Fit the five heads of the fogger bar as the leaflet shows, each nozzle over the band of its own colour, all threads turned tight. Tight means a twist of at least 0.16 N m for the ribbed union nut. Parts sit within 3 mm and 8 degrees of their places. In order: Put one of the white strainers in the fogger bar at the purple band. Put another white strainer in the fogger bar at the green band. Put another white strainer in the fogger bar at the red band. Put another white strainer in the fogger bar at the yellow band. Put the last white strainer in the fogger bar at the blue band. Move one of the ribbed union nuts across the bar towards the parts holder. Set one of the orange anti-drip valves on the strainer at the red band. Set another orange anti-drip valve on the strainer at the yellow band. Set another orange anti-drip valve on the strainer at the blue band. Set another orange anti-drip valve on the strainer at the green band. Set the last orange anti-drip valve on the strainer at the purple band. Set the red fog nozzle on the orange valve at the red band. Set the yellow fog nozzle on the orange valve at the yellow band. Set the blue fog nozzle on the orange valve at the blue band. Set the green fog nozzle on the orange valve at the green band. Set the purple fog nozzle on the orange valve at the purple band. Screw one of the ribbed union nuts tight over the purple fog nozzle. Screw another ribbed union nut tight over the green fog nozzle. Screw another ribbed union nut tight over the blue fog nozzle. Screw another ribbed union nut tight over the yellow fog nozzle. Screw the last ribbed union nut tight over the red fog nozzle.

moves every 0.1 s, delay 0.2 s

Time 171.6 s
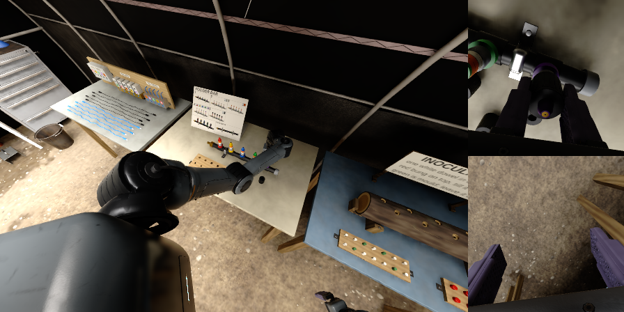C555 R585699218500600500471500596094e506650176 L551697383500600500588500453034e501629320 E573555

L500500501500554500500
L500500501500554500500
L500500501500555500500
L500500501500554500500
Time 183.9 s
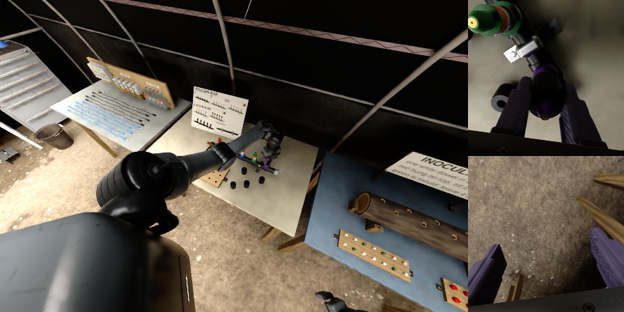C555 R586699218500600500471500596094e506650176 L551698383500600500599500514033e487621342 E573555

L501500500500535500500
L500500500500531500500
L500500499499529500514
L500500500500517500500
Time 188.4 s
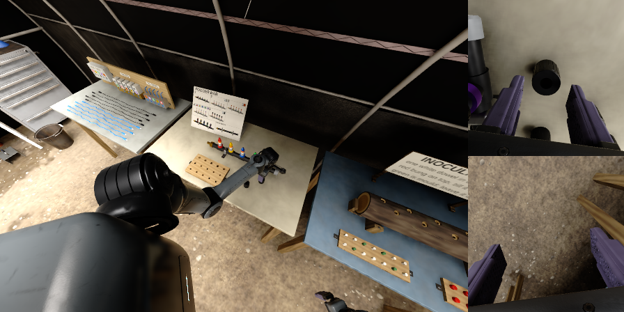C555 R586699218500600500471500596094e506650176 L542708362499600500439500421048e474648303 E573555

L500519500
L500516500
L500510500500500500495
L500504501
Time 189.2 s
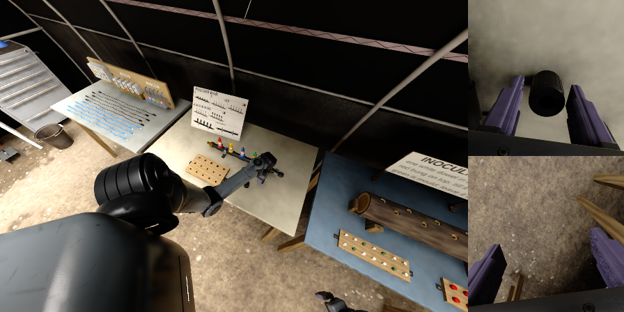C555 R586699218500600500471500596094e506650176 L542717362500600500439500421048e474648304 E573555

hold
L500500500500500500495
hold
L500500500500500500495
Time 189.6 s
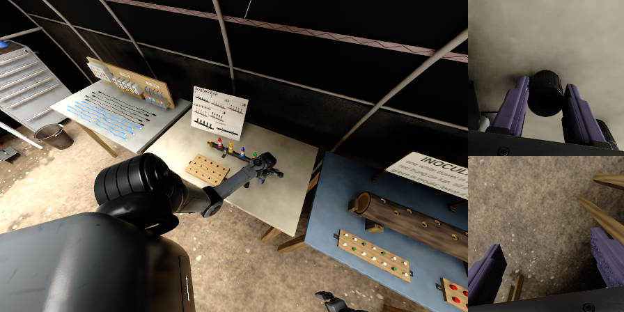C555 R586699218500600500471500596094e506650176 L542717362500600500439500421034e474648304 E573555

L500500500
L500500500500500500495
L500497500500497500500
L500485501500480500500
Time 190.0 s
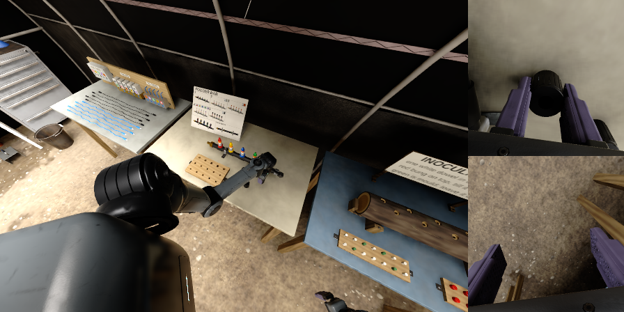C555 R586699218500600500471500596094e506650176 L542717362500600500439500421034e474648304 E573555

L500472501500462500500
L499460504500455501500
L498453508500454501500
L496451516500454500500e500497513
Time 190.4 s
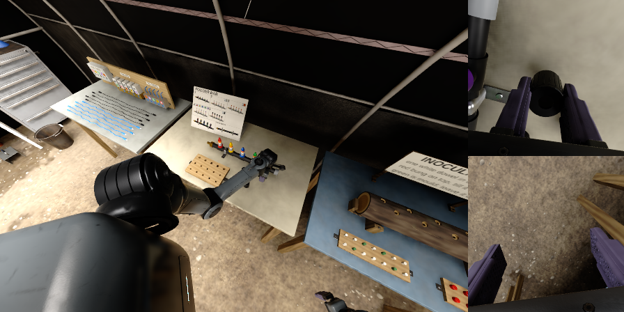C555 R586699218500600500471500596094e506650176 L542706363500600500483500401034e474648303 E573555

L493453522500454500500e501495519
L490459529500454501500e503491526
L489465536500454501500e503487533
L487475543500454500500e503483539
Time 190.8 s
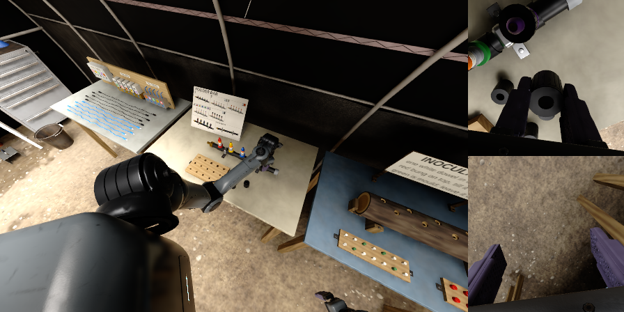C555 R586699218500600500471500596094e506650176 L539685372500600500552500415034e474646311 E573555

L486486544500454500500e505480540
L488498536500454500500e509479534
L492507525500458500500e512481524
L495508512500474501500e509489513
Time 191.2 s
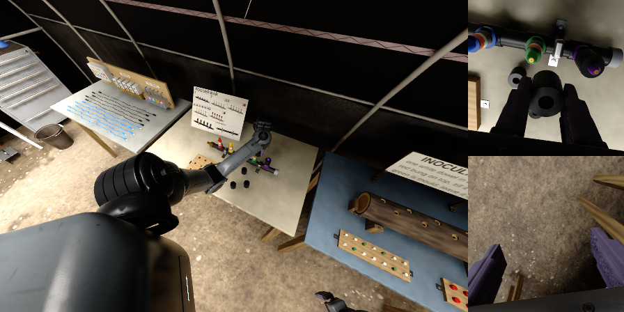C555 R586699218500600500471500596094e506650176 L533679390501600499595499470034e477637327 E573555

L498503503e503496504
Le500499500
hold
L500502500
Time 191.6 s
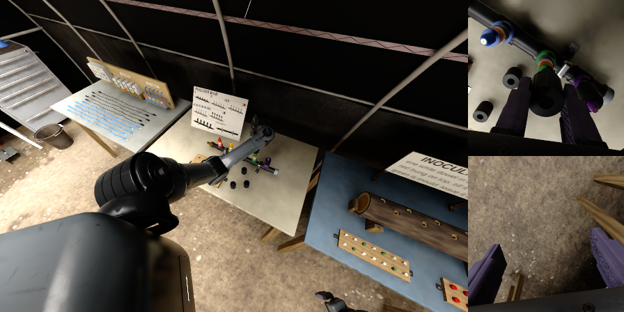C555 R586699218500600500471500596094e506650176 L532680393500600500600500493034e479634331 E573555

L500511501501500500500
L500520500e513500492
L501521499e516498493
L501517500500500500500e515498494
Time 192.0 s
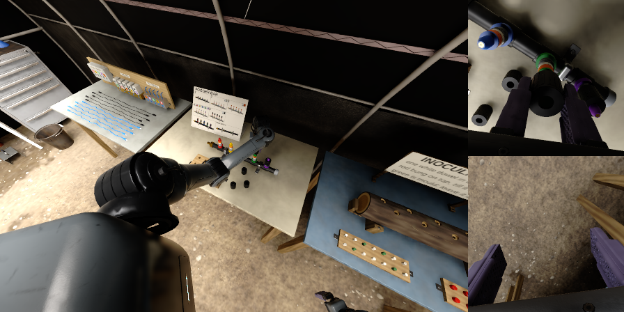C555 R586699218500600500471500596094e506650176 L532686393500600500600500493034e482635328 E573555

L500515500
L499516500
L500514500
L500511500
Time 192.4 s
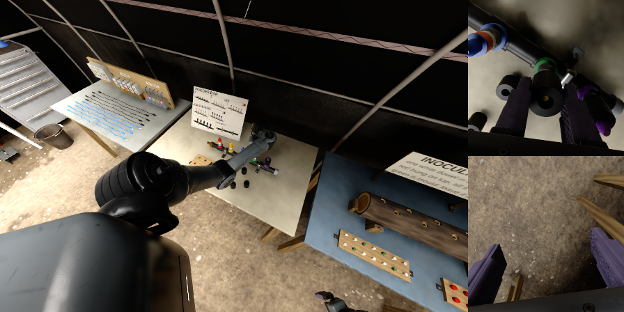C555 R586699218500600500471500596094e506651176 L532693393500600500600500493034e488634325 E573555

L500506501
L500502500
hold
hold
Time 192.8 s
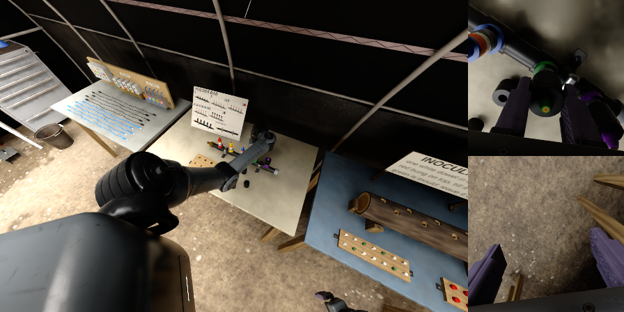C555 R586699218500600500471500596094e506650176 L532696393500600500600500493034e490634324 E573555

L500501500500513500504e501500499
L500501501500528500500
L500501501500541500500
L500501501500550500500
L500501500501554500500
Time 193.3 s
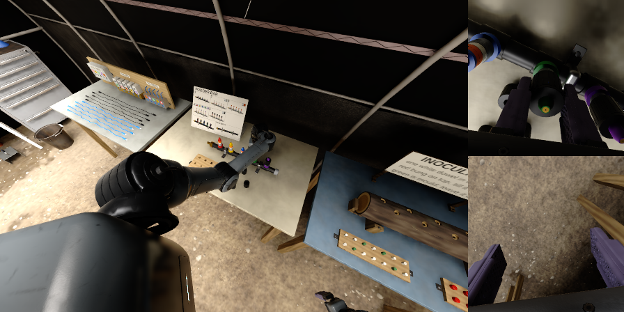C555 R586699218500600500471500596094e506651176 L532696393500600500594500465034e488635323 E573555

L500501500501555500500
L500501500500555500500
L500501500500554501500
L499501500501555501500
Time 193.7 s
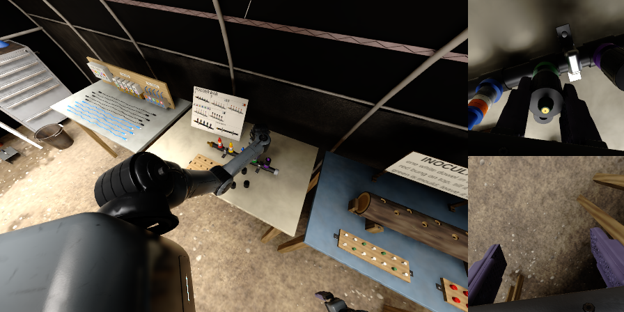C555 R586699218500600500471500596094e506650176 L532696393501600500538500408034e483639321 E573555

L499501501500555500500
L499501501500554500500
L499501501501555500500
L500501501501555500500
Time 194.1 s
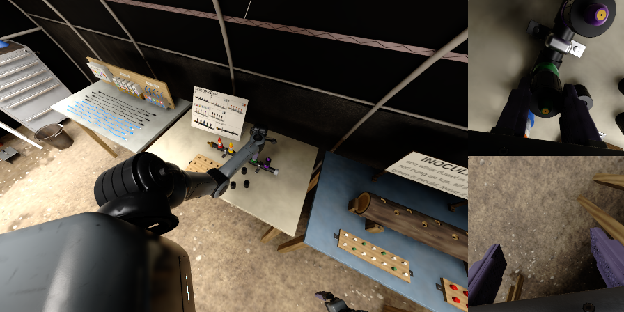C555 R586699218500600500471500596094e506650176 L532696393500600500458500409033e480640320 E573555

L500501501501554500500
L500501501501555500500
L500501501501555500500
L500501501500555500500
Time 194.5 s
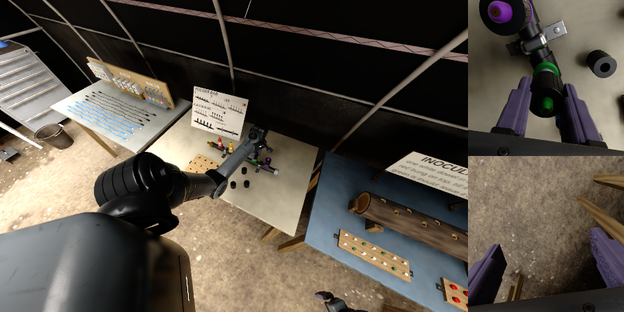C555 R586699218500600500471500596094e506650176 L532696393500600500405500470033e479641320 E573555

L500501502500555500500
L500500501501555500500
L500500501501555500500e500494511
L501500501500555500500
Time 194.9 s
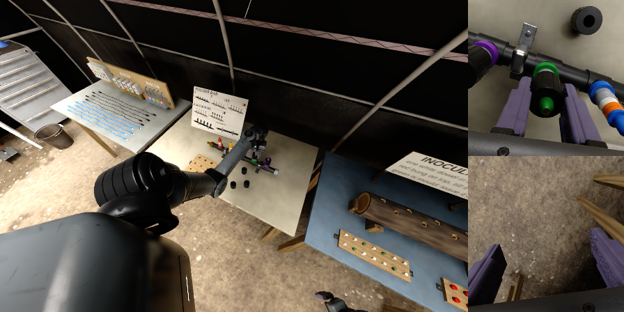C555 R586699218500600500471500596094e506651176 L532696393500600500414500551033e479640321 E573555

L501500501500554500500
L501500501500554500500
L501500501500554500500
L501500501500554500500
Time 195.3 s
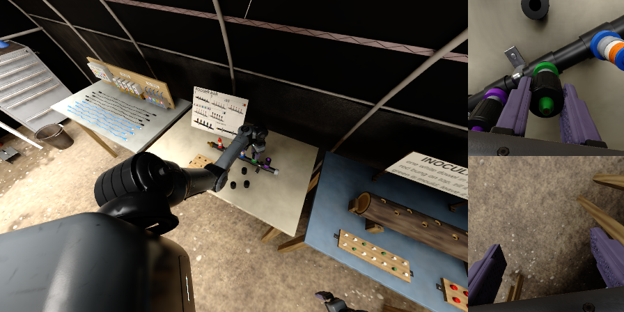C555 R586699218500600500471500596094e506650176 L532696393500600500480500598033e479637327 E573555

L501500501500555500500
L501500500500555500500e498491513
L501500500500554500500e498496507
L501500500500554500500e499498503
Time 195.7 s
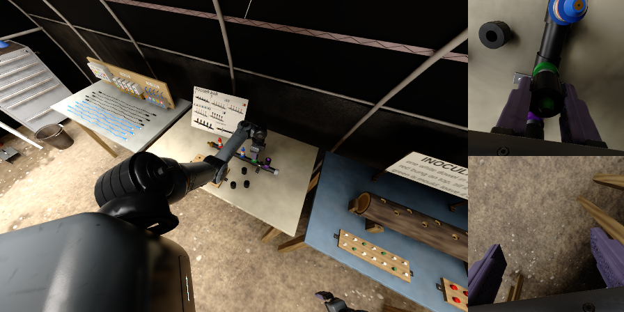C555 R585699218500600500471500596094e506650176 L532696393500600500560500580033e479632334 E573555

L500500500500554500500e500501500
L500500500500554500500e500500501
L500500500500554500500e500499501
L500500500500555500500e500500499
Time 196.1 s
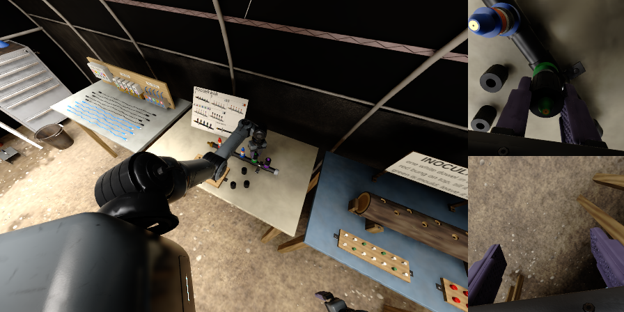C555 R586699218500600500471500596094e506651176 L532696393500600500599500510033e478632335 E573555

L500500500500554500500e500501498
L500500500500554500500e500500501
L500500500500553500500e499495507
L500500500500545500500
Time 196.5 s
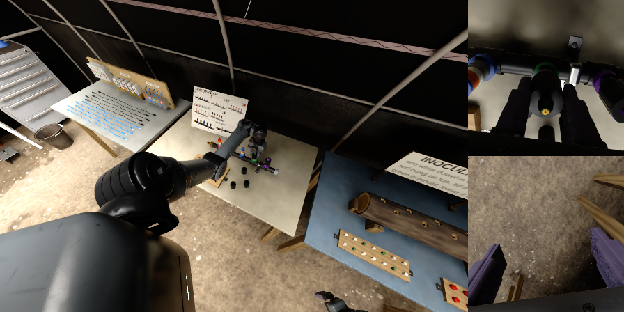C555 R586699218500600500471500596094e506651176 L532696393500600500574500433033e478632335 E573555

L500500500500534500510
L499500500500520500500
L499500500500509500500
hold
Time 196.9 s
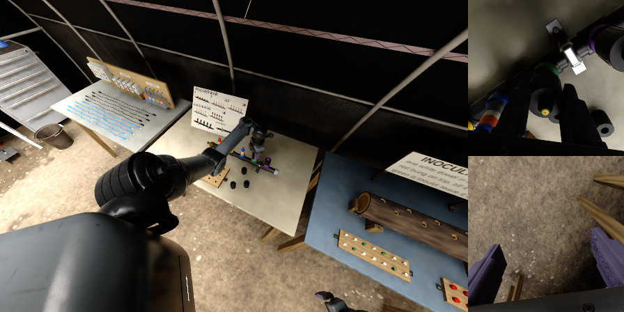C555 R586699218500600500471500596094e506651176 L532696393500600500522500402034e477628339 E573555

hold
hold
hold
L500500501500481500500e503506492
L501500501500461500500
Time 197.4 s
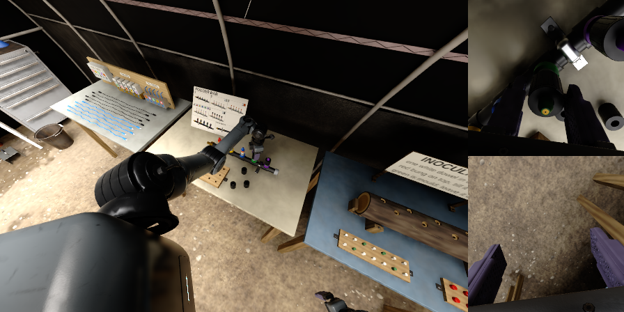C555 R586699218500600500471500596094e506651176 L532696393500600500517500402043e477628340 E573555

L501501498500451500500
L500500499500448500500
L499500500500446500500e502514479
L499500501500446501500
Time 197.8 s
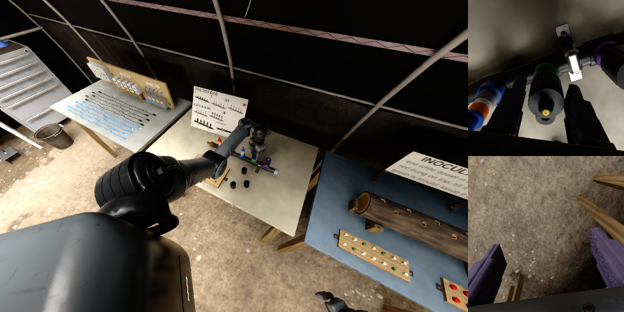C555 R586699218500600500471500596094e506651176 L532696393500600500570500428043e479633333 E573555

L500501499500447501500
L501500500501447500500
L500500500501447500500
L500500500501446500500
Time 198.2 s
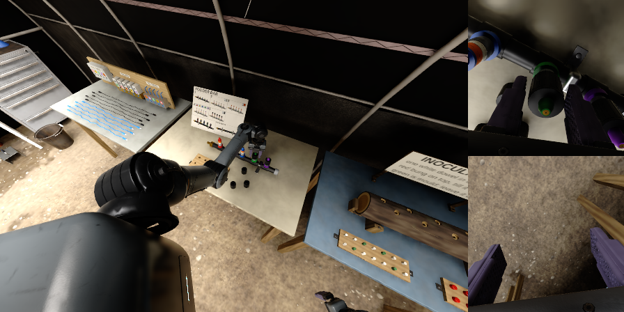C555 R586699218500600500471500596094e506650176 L532696393500600499600500503043e479638326 E573555

L500500500500446500500
L500500500500447500500
L500500500500447500500
L500500500500446500500
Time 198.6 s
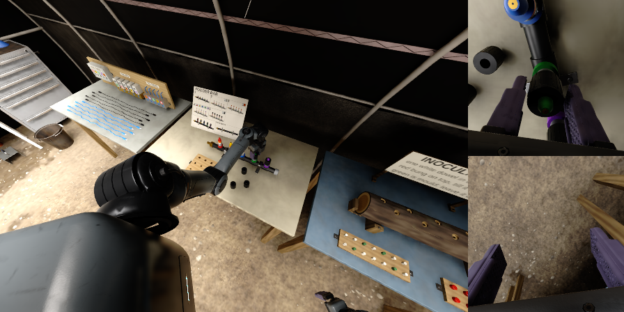C555 R586699218500600500471500596094e506650176 L532696393500600500564500576043e478640321 E573555

L500500500500447501500
L500500500500447501500
L500500501500446500500
L500500500500446500500
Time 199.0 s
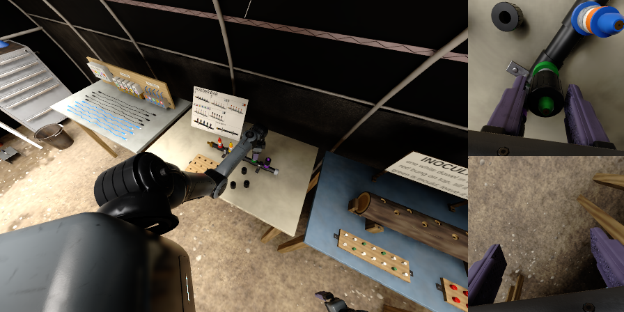C555 R586699218500600500471500596094e506650176 L532696393500600500487500599043e479641320 E573555

L500500500500447500500
L500500500500447500500
L500500500500446500500
L500500500500446500500
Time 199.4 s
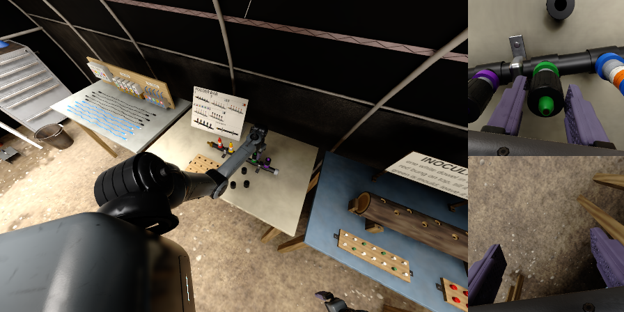C555 R586699218500600500471500596094e506651176 L532696393500600500418500557043e480640320 E573555

L500500500500447501500
L500500500500447501500e512491506
L500499501500446500500
L500500501500446500500
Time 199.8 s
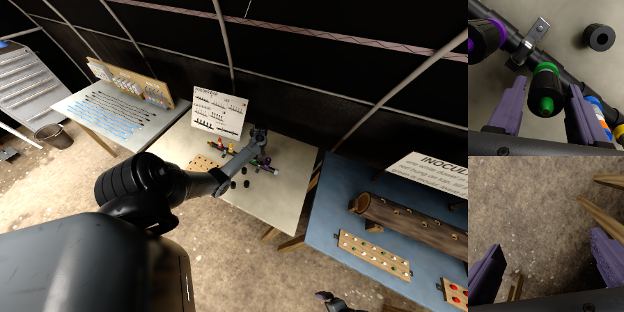C555 R586699218500600500471500596094e506650176 L532697393500600500403500477043e484638322 E573555

L500500500500447500500
L500500500500447500500
L500500499500447501500e516489504
L500500499500447501500e508494503
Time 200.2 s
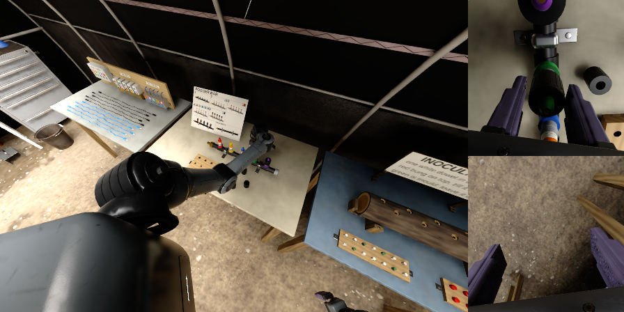C555 R586699218500600500471500596094e506651176 L532697393501600500452500413043e491633323 E573555

L500500500500447500500e501499501
L500500500500446500500e498501500
L500500500500446500500e500500500
L500500501500446500500e501499500
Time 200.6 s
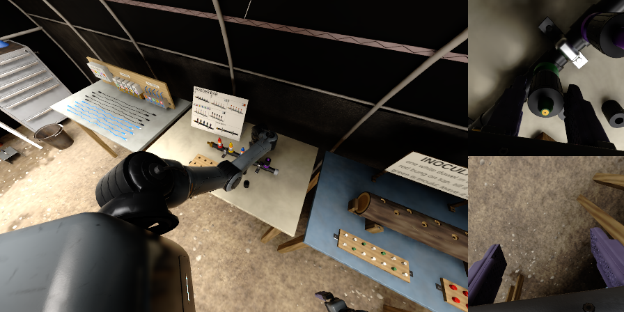C555 R586699218500600500471500596094e506650176 L532696393500600500532500405043e493632324 E573555

L500500500500446500500e500500500
L500500500500446500500e502499500
L500500500500450500500
L500500500500457500495
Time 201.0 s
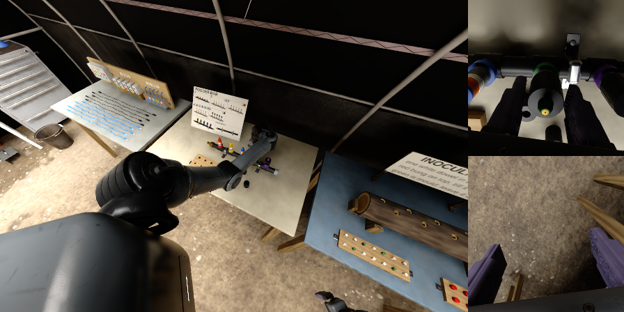C555 R586699218500600500471500596094e506651176 L532697393500600500592500460043e493632324 E573555

L501500500500472500500
L500500500500488500500
hold
L500500500500500500495
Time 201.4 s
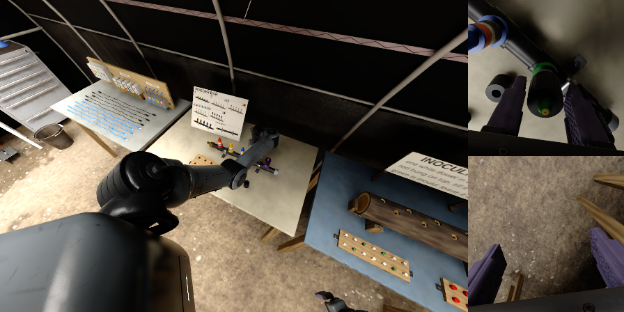C555 R586699218500600500471500596094e506651176 L532697393500600500599500513038e498628324 E573555

hold
L500500500500500500495
hold
L500500500500500500495
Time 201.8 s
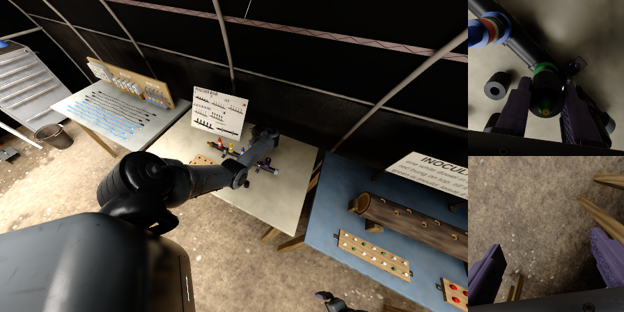C555 R586699218500600500471500596094e506651176 L532697393500600500599500514034e498628324 E573555

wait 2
L500500500500519500504e491506500
L500500500500539500500
L500500500500549500500
L500500500500553500500
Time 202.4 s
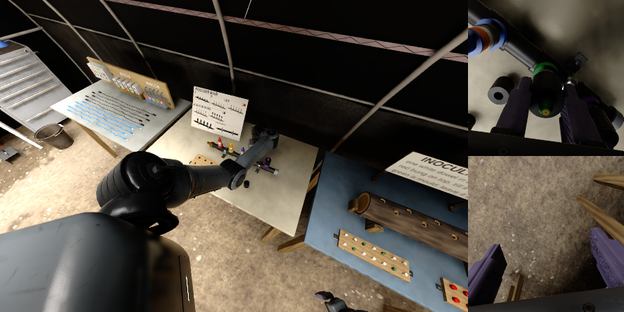C555 R586699218500600500471500596094e506650176 L532697393500600500599500486033e495630324 E573555

L500500500500555500500
L500500500500555500500
L500500500500555500500
L500500500500554500500
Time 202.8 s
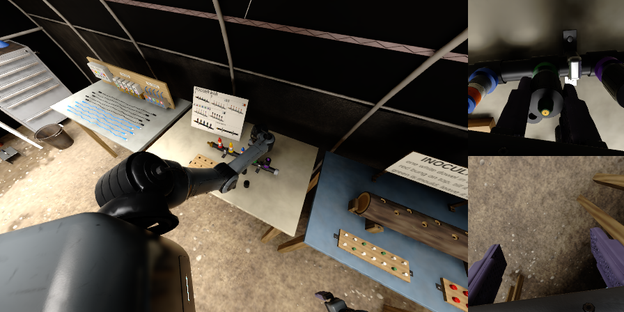C555 R586699218500600500471500596094e506650176 L532697393500600500557500418033e487636323 E573555

L499500500501554500500
L499500501501554500500
L500500501500554501500
L500500501501554501500
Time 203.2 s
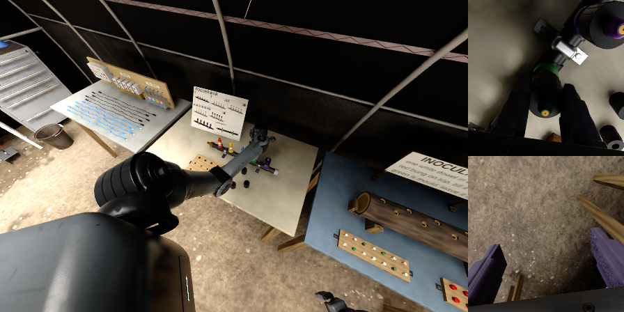C555 R586699218500600500471500596094e506650176 L532697393501600500477500403033e482639321 E573555

L500500501501554500500
L500500501500554500500
L500500501500554500500
L500500501500554500500
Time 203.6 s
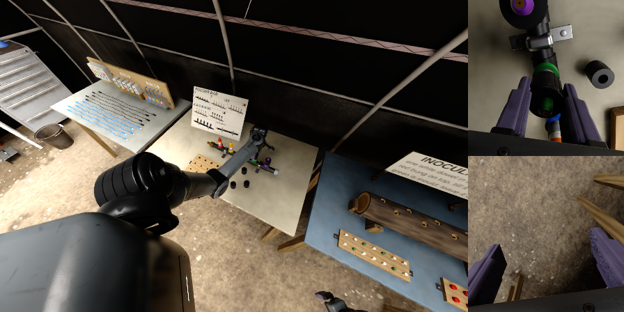C555 R586699218500600500471500596094e506650176 L532697393500600500412500452033e480641320 E573555

L500500501500554500500
L500500501500554500500
L500500501500554500500
L500500501500554500500
